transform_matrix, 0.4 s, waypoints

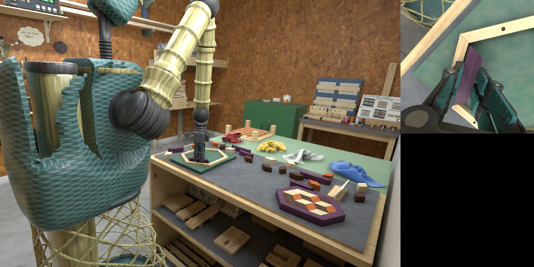R 489 -62 67, 0 -1 -100, 84 55 -1, 23. Base. Camera -304 -841 508, 69 68 -27, 71 -70 4
matrix: -0.548 0.837 -0.001 0.489 0.837 0.548 -0.009 -0.062 -0.007 -0.006 -1.000 0.067; gripper: 0.023
base: 0.000 0.000 0.000

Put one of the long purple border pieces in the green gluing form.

matrix: -0.548 0.837 -0.003 0.488 0.837 0.548 -0.010 -0.063 -0.007 -0.008 -1.000 0.065; gripper: 0.038
